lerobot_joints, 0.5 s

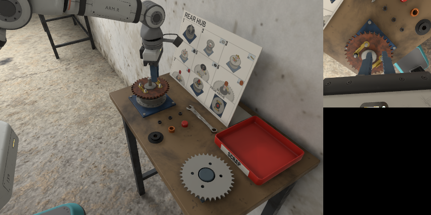R joints -8 44 67 0 69 40, 715 91 145, 0 0 -100, -53 -85 0, 21. Torso joints 483. Base. Camera 498 -594 605, 25 72 -65, 93 -36 -4
{"j1.pos": -8.0, "j2.pos": 43.7, "j3.pos": 67.3, "j4.pos": -0.1, "j5.pos": 69.3, "j6.pos": 39.9, "grip.pos": 19, "t1.pos": 482.6, "forward.pos": 0.0, "left.pos": 0.0, "turn_left.pos": 0.0}

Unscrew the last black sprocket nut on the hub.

{"j1.pos": -11.3, "j2.pos": 47.2, "j3.pos": 61.3, "j4.pos": 0.1, "j5.pos": 72.0, "j6.pos": 100.1, "grip.pos": 19, "t1.pos": 482.6, "forward.pos": -0.1, "left.pos": 0.0, "turn_left.pos": 0.0}
